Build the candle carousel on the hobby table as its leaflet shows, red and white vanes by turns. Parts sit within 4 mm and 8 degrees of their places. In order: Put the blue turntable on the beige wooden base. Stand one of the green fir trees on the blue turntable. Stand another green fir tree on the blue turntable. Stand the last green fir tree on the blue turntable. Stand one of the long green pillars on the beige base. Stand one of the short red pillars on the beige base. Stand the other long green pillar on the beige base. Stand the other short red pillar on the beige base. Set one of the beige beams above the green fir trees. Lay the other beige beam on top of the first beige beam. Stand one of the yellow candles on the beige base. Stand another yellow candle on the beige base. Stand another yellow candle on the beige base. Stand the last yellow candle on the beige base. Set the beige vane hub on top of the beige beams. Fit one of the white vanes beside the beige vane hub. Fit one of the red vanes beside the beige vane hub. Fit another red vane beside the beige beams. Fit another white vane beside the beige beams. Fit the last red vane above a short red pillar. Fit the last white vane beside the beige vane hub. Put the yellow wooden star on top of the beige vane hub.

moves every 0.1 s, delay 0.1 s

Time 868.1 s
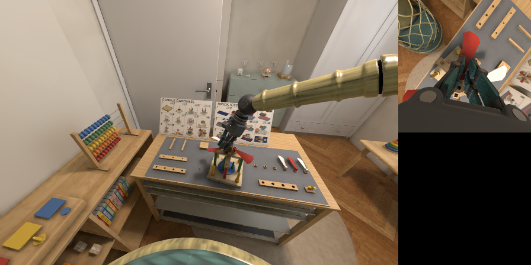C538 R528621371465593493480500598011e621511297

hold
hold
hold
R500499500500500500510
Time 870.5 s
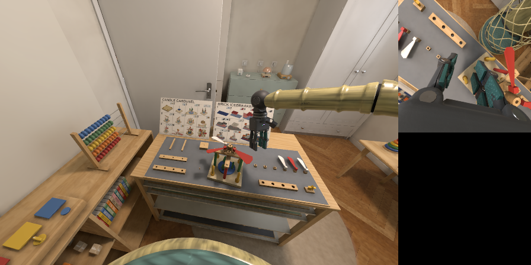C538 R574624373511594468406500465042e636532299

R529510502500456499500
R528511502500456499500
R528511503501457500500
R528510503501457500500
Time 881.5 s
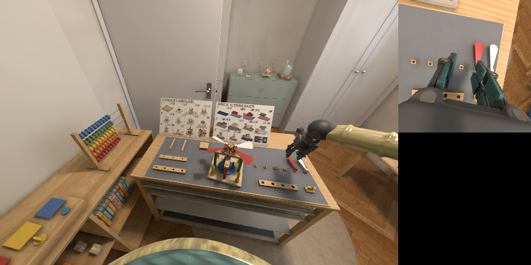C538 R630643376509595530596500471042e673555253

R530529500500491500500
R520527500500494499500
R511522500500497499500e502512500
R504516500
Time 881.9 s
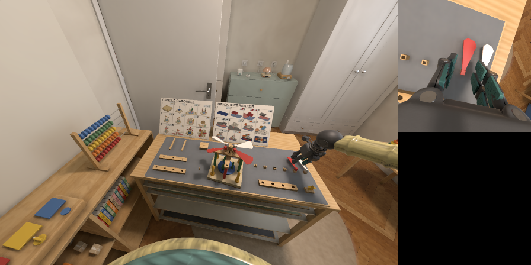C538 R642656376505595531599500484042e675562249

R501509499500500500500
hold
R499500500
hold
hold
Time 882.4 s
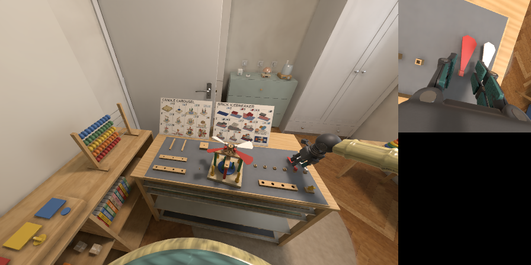C538 R643660376505595531599500484042e675565250

hold
hold
R499498500
hold
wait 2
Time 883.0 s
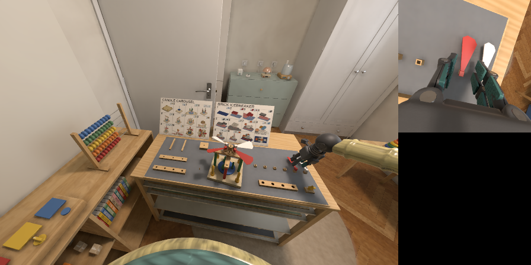C538 R643659376505595531599500484042e675564250

R499503500500500500482
R499507500499500500500
R500510500
R500510501
R499509500
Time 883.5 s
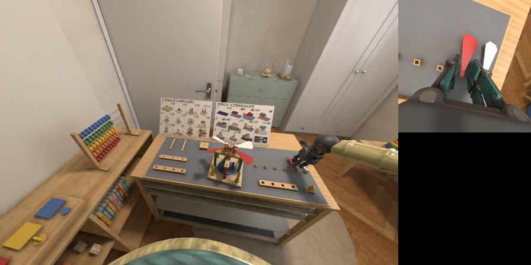C538 R643662376505595530599500484024e675565251

R499508500
R499505500
R499502500
hold
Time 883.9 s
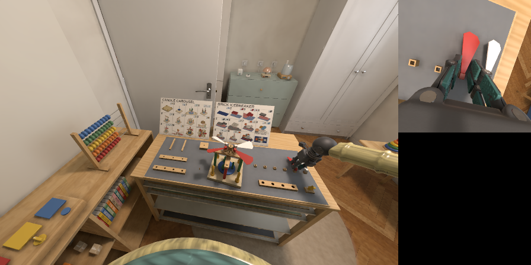C538 R643666376505595530599500484024e675566252

R500500500500500500482
hold
hold
hold
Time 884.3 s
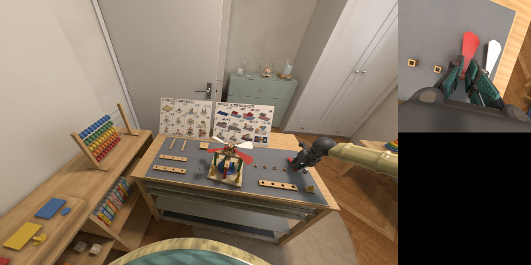C538 R643666376505595530599500484011e675566252

R499498500
R499493500
R499485500
R499473500
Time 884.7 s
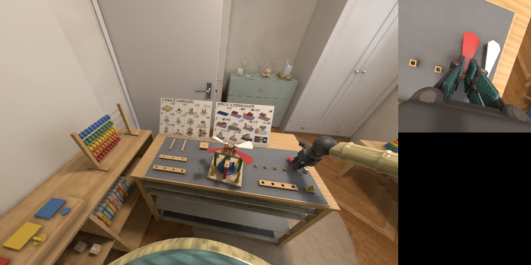C538 R643664376505595530599500484011e675566251

R498463500
R492455501500501500500
R485453502e498485497
R475456505500501500500e496486504
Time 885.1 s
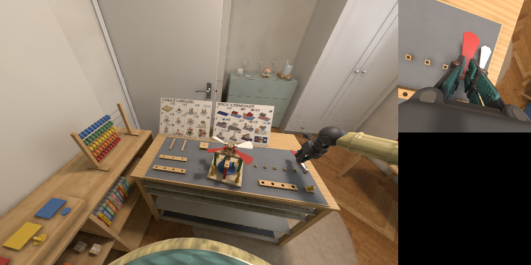C538 R640648376505595531599500483011e675561249

R467461508501502500500
R460467510
R456472510501502500500
R454476510501502500500
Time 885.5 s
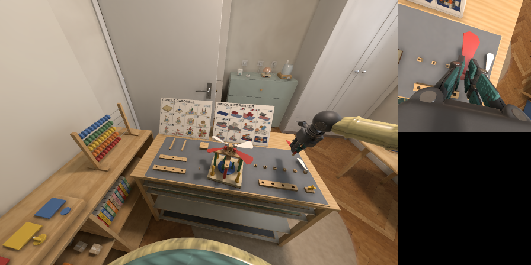C538 R626631379506595532598500481011e672553253

R453478511501502500500
R451481511501502500500e484484528
R451481511501502500500e483486529
R451481510501502500500
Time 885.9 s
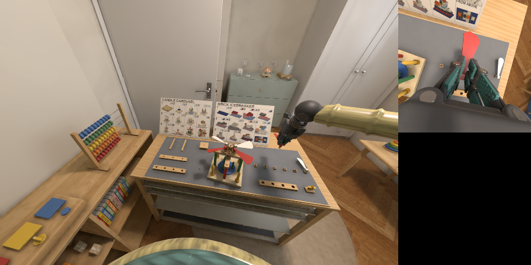C538 R608623383507594533598500478011e666545264

R451481509501502500500
R451481508501502500500
R451482507501502500500
R451482504501502500500
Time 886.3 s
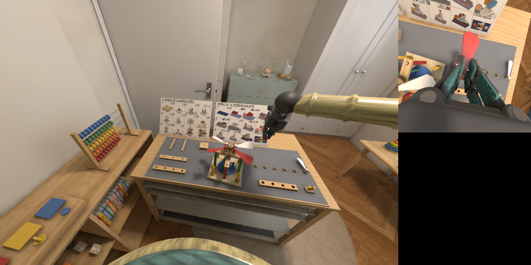C538 R584614388509594534597500474011e657537276

R451481502501502500500e475483524
R451481499501502500500e475484523
R451482496501502500500e474483521
R452484491501502500500e475483518
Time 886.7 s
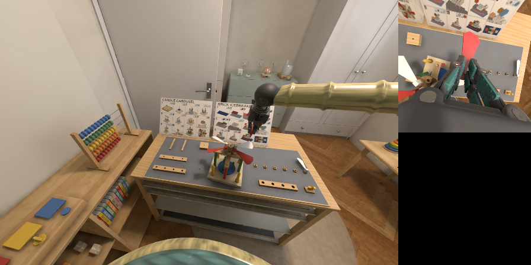C538 R563606388511593535596500471011e646529287

R455488488501501500500e476485516
R461498489501501500500e479489515
R468508491e482495515
R478518494e488502514
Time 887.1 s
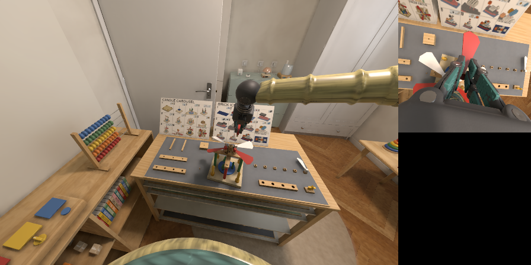C538 R547603384512592536595500469011e635523294

R488522497500500500500e493507512
R495519499
R499513500
R500506499
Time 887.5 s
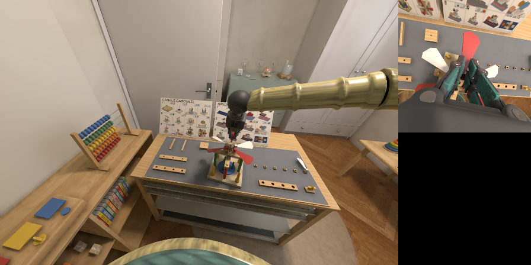C538 R540611382512592536595500469011e631524299

R500502499
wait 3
R500500500
hold
R501501500
hold
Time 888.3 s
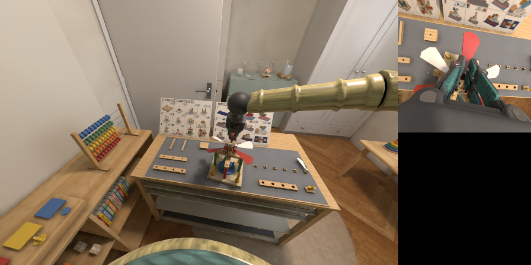C538 R540613382512592536595500469011e631525300

hold
R499499500
hold
R500502501499501499500
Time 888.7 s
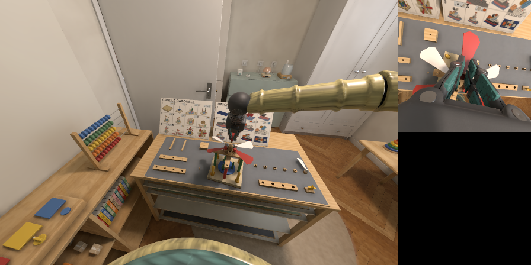C538 R540613382512592536595500469011e631525299

R500504502497501499500
R500506502
R500506501499500500500
R500508500
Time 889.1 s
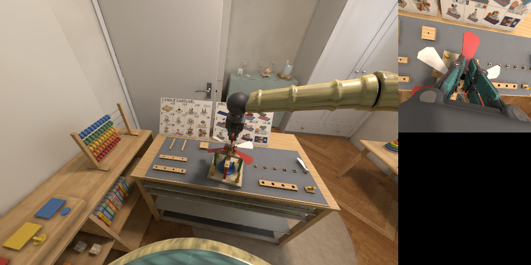C538 R541615383513593533595498468011e630526301

R499509500
R499509500
R499509499
R500508499
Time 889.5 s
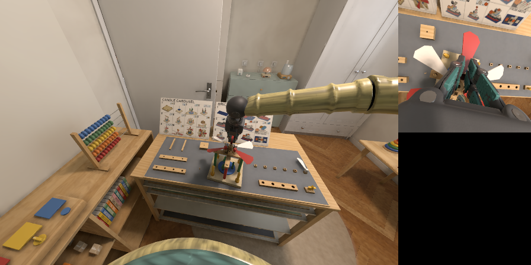C538 R541619383513593533595498468011e630527302

R500508500
R499505501499499500500
hold
R500499500500500500500
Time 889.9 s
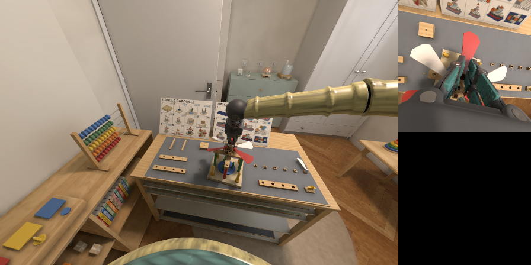C538 R540621383513594533595498469011e630528303

hold
hold
hold
hold
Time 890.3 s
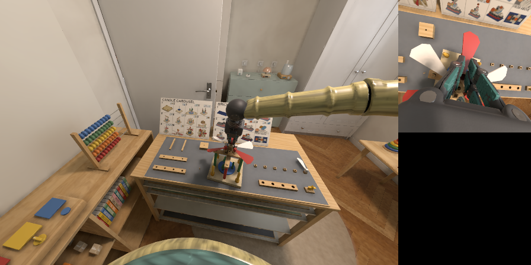C538 R540621383513594533595498468011e630528303

hold
hold
hold
hold
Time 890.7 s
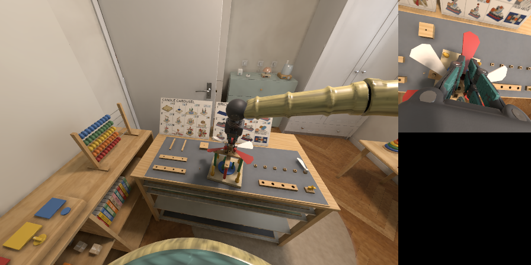C538 R540621383513594533595498468011e630528303

hold
hold
hold
R499500500500500500510
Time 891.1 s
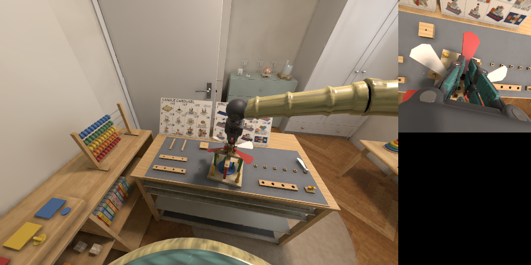C538 R540621383513594533595498468011e630528303

R499500500500500500506
hold
hold
R500498499
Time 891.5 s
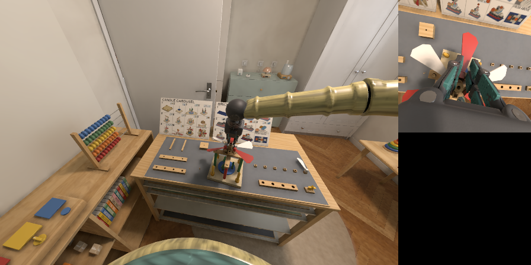C538 R540621383513594533595498468017e630528303

R500489499
R501479500
R505471499
R512468498e511492484
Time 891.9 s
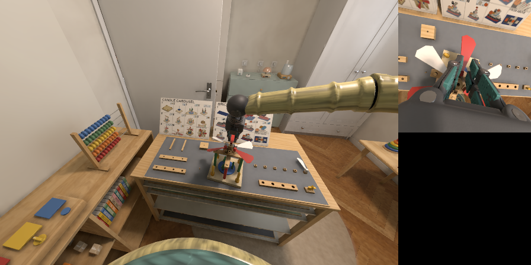C538 R541615383513594533595498468017e630526301

R524475497500499500500
R535487497
R544499497500499500500
R549508496499498500525
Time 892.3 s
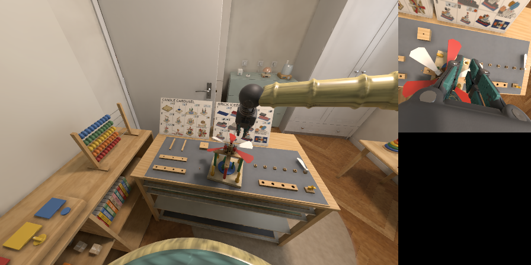C538 R553606382512593533595498469017e638524293

R550515496499498500500
R549518496500498501500
R549520496e529522472
R548520495499498500500e527522473
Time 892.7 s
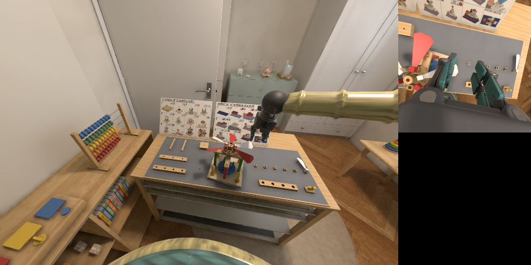C538 R574613380510594533596499472042e651531280

R548520495e524521473
R548521496499498500500
R548520496500498500500
R548520496500498500500
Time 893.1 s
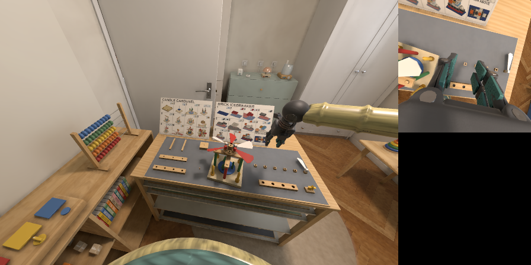C538 R596622378509594532597499476042e662541268

R548520495500498500500
R548520496499498500500
R548520496499498500500e514520477
R547520496500498500500
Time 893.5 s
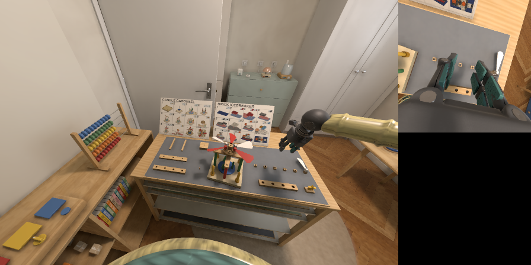C538 R617631377507595531598500479042e669548257

R548521495500498500500
R547522495
R546523496500499499500
R544524497500498499500
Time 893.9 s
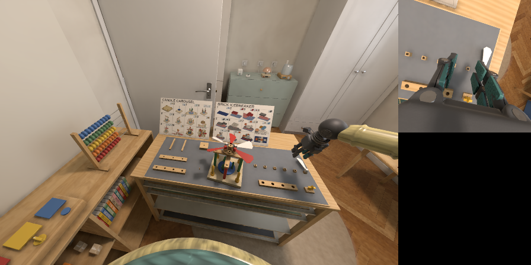C538 R638641375506595531598500481042e674556247

R539526497
R533527497500499500500
R524525498e503514496
R515522498
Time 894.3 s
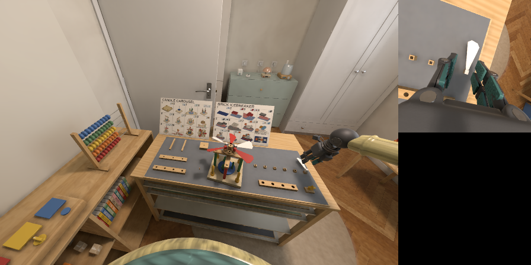C538 R654653373505595531599500484042e677562243

R507517499
R502511500
R499505500
hold
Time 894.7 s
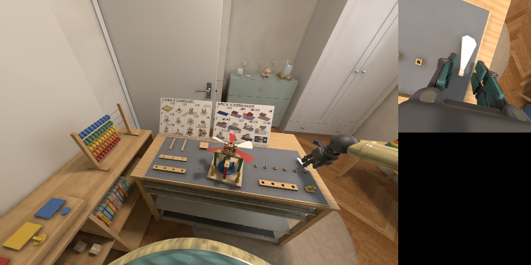C538 R657659373505595531599500484042e677565243

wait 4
R498499500
hold
hold
R500500500500500500482
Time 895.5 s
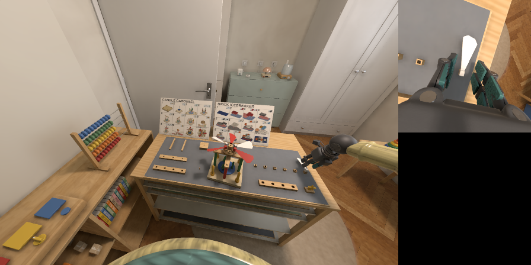C538 R657659373505595531599500484042e677565243

R500503501499500501500
R500507501
R500510501
R500510500
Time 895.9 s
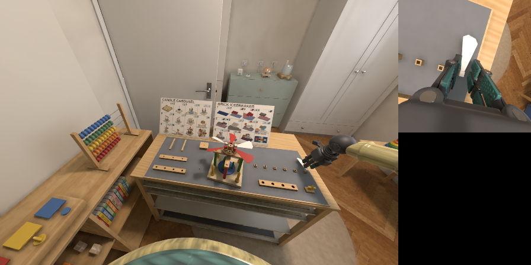C538 R657660373504595530599501484024e677566244

R500509500
R500507500
R500505500
R499503500500500500482
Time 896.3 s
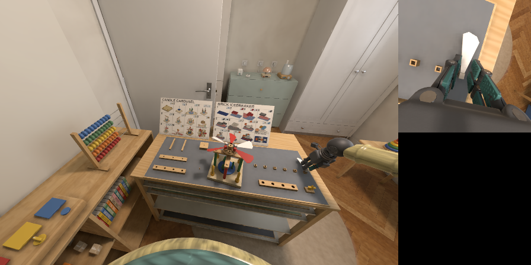C538 R657665373504595530599501484024e677567245

R499501500
hold
hold
R500498500
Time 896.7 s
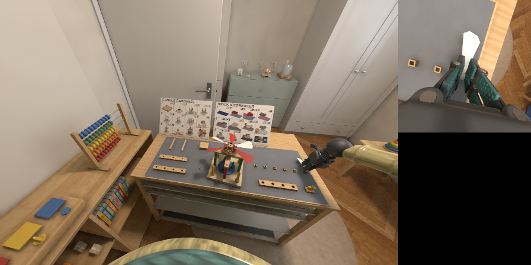C538 R657666373504595530599501484011e677567246

R499493500
R499484500
R497472500500503500500
R493463499500507500500
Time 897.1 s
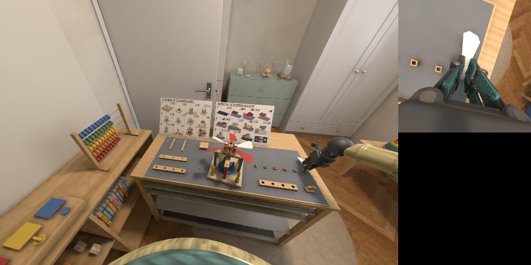C538 R657663373504595530599501484011e677566245

R484457499500512500500
R476456499500517500500e497484501
R467458498500522500500e495483508
R461463498500525500500
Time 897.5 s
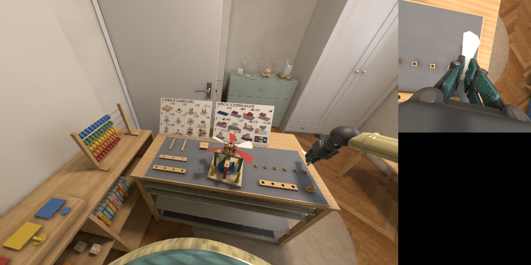C538 R651646373509595530594501467011e676560243

R457467498500527499500
R455470498501529499500
R453473497501532499500
R453475497500534500500
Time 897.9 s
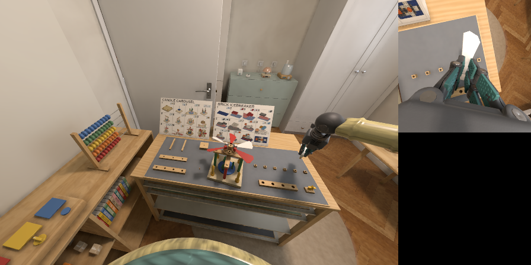C538 R634631372521594525574501433011e672550251

R452476497500536500500e476474540
R451476497500537499500e473475542
R451476497500538498500e469474543
R451476497499539499500e466474542
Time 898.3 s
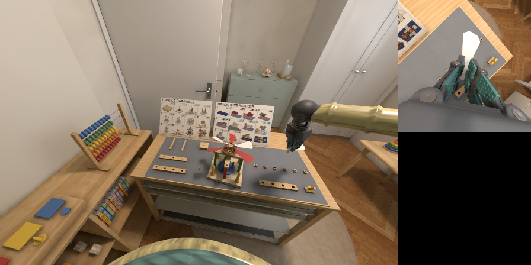C538 R614620370533594512530502405011e662539267

R451475497499540499500e465476539
R451475496499540499500
R451476496499540499500
R451476497499540499500
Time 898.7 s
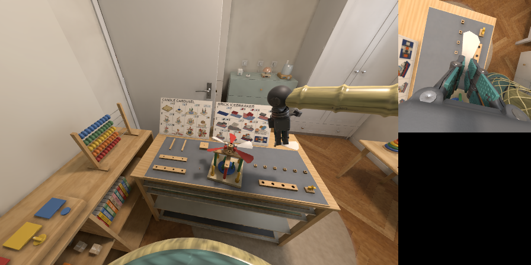C538 R593609368536593491472502404011e648528283

R450476497499539499500
R450476497498538500500
R451476496498537500500
R451476497498536500500
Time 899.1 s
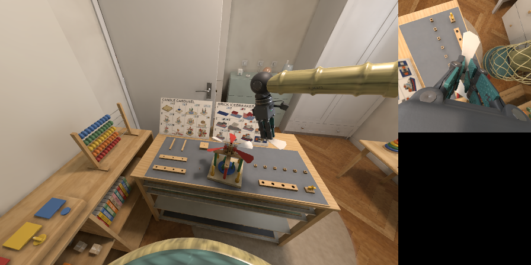C538 R572599367527592471424502435011e633519293

R450478497499534500500
R449481497499532500500e479488509
R451488497499528501500
R456497498499524501500
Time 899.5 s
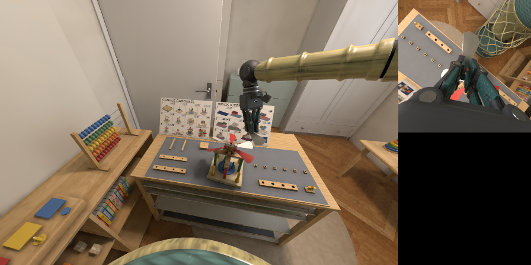C538 R551590365510591460402503481011e622512298

R464510499499521501500
R474522499499518501500
R486534500499516501500
R494540501500515502500
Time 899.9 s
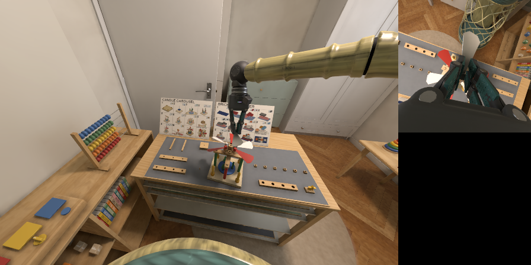C538 R536593364497591458401503512011e616511302

R498538500500512501500
R500530500500508501500
R499521500501504500500
R500514500
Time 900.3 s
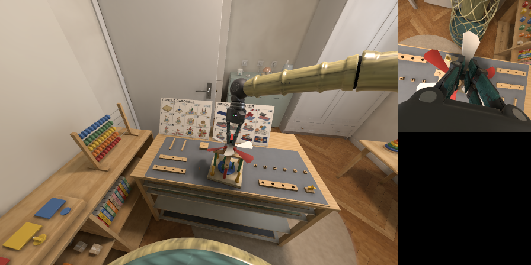C538 R534608364489590458405502530011e618517305

R500507500
hold
hold
hold
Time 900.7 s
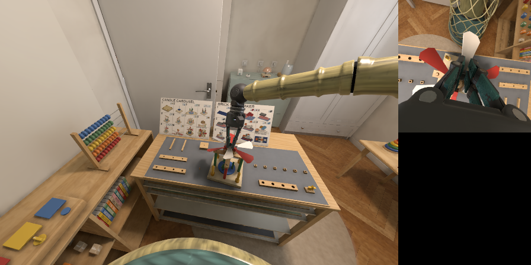C538 R534612364489591459405502531011e618518305

R499503500500501501500
R500507500
R500510500
R500511499
R499511499
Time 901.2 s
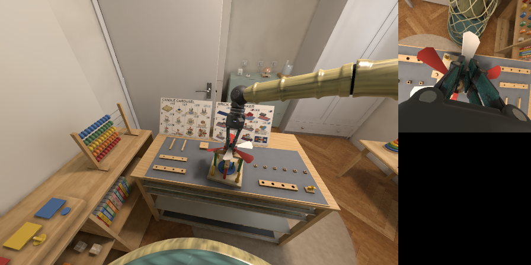C538 R534615364487590459405501532011e619519306

R500509499
R500509500
R500508500
hold
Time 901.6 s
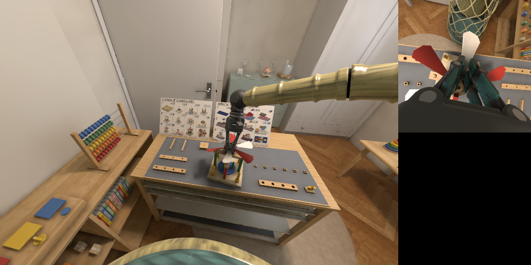C538 R534619364487590459405501532011e619521307

hold
hold
hold
R500500500
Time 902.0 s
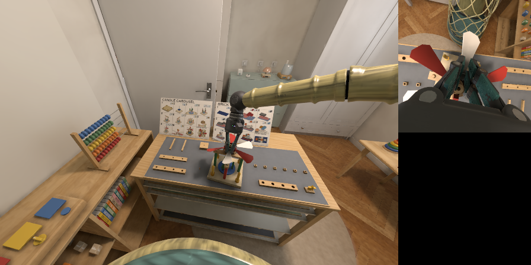C538 R534620364487590459405501532011e619522307

hold
hold
R500500500500500500510
R500500500500500500506
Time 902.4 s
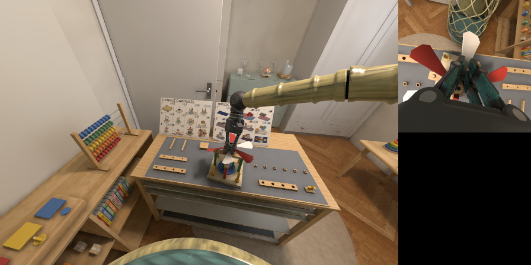C538 R534620364487590459405501532011e619522307

hold
hold
R500495500
R500486499
